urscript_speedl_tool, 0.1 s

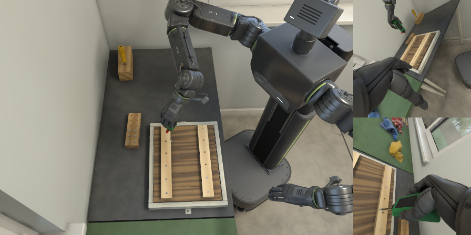R -24 950 590, -15 98 12, -56 1 -83, 37, tips 13 2 104, 19 51 107, 2 53 108, -12 53 104, -28 45 93. L 370 976 306, 0 100 0, 88 0 -47, 81, tips 13 10 103, 18 -89 104, 3 -90 105, -11 -90 102, -24 -88 86. Base. Camera 1993, 0 84 54, 100 0 0

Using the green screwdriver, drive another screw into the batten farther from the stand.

speedl(in_tool([0.218, -0.001, -0.040, 0.00, 0.00, 0.00]), a=5) # right
rq_move(186) # right
set_thumb([0.000, 0.000, 0.000]) # right
set_index([0.000, 0.000, 0.000]) # right
set_middle([0.000, 0.000, 0.000]) # right
set_ring([0.000, 0.000, 0.000]) # right
set_little([0.000, 0.000, 0.000]) # right
speedl(in_tool([0.000, 0.000, 0.000, 0.00, 0.00, 0.00]), a=5) # left
rq_move(0) # left
set_thumb([0.000, 0.000, 0.000]) # left
set_index([0.000, 0.000, 0.000]) # left
set_middle([0.000, 0.000, 0.000]) # left
set_ring([0.000, 0.000, 0.000]) # left
set_little([0.000, 0.000, 0.000]) # left
set_base([0.000, 0.000, 0.00])
